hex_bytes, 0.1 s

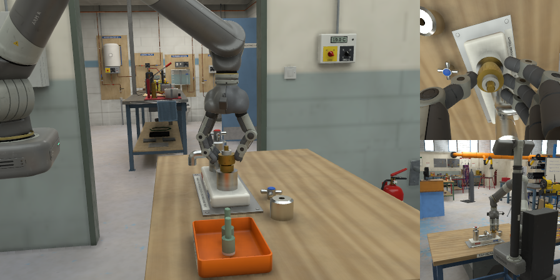R 38 213 935, -2 100 0, -98 -2 18, 38, tips 0 -31 176, 30 31 178, 0 30 180, -30 31 178. Camera 349, 0 19 98, 100 3 0

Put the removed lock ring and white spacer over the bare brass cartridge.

80180081E800800800D9A800800800800800800800800800800800800
